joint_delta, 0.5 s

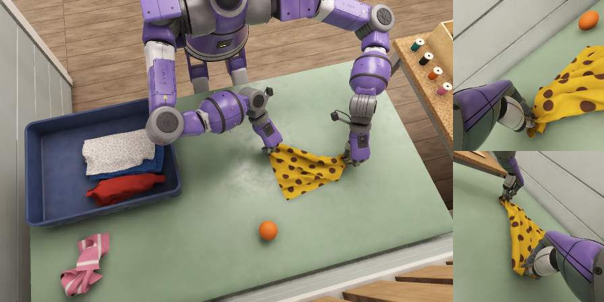R joints 107 16 -109 121 31 -77 93, 394 78 32, 0 0 -100, 91 42 0, 0, tips 11 46 124, 21 49 125, 1 51 127, -12 47 122. L joints 63 70 -50 107 48 -51 38, 515 330 28, 0 0 -100, -100 6 0, 0, tips 13 -39 125, 20 -51 126, 3 -50 125, -13 -47 122. Torso joints 406. Base. Camera 766 -184 1040, -36 10 -93, 25 97 1

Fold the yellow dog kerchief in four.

R496499498499496499502500t504504497i499499498m502502498r499508500 Lt503491495i500502498m501495499r500491500 B500500500
